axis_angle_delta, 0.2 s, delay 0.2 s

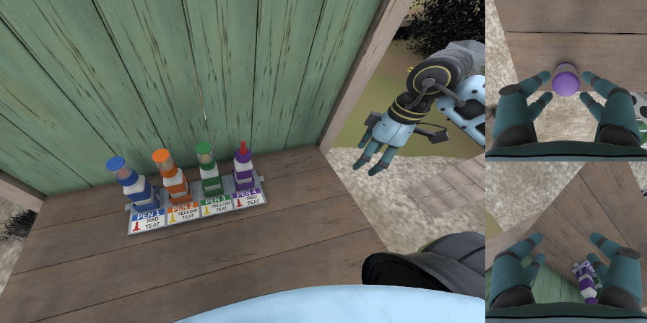R 344 -410 240, 0 1 -100, -73 68 0, 67, tips 19 -42 131, 19 42 131, -19 42 131, -19 -42 131. L 139 500 69, 0 0 -100, 1 -100 0, 44, tips 19 30 131, 19 -30 131, -19 -30 131, -19 30 131. Base. Camera 124 -18 614, 60 -15 -79, -24 -97 0

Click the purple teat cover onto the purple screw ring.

right position: 0.0 0.0 0.0; rotation: 0.53 0.85 0.00 0.1; gripper: 6.8; thumb: 0.0 -0.1 0.0; index: 0.0 0.0 0.0; middle: 0.0 0.0 0.0; ring: 0.0 0.0 0.0
left position: 0.0 0.0 -2.2; rotation: 0.93 -0.38 -0.06 0.1; gripper: 4.4; index: 0.0 0.0 0.0; middle: 0.0 0.0 0.0; ring: 0.0 0.0 0.0
base: 0.0 0.0 0.0
